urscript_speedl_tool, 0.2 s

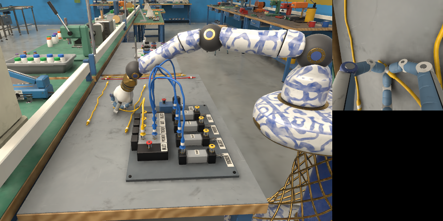R -236 504 1025, -42 85 32, 68 53 -51, 12, tips 0 -15 132, 11 6 132, -13 6 132. Base. Camera 1309, 0 45 89, 100 1 0

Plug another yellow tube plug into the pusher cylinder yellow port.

speedl(in_tool([0.000, 0.000, 0.000, 0.00, 0.00, 0.00]), a=5)
rq_move(255)
set_thumb([0.000, -0.004, 0.001])
set_index([-0.003, -0.002, 0.001])
set_middle([0.007, 0.000, -0.001])
set_base([0.000, 0.000, 0.00])
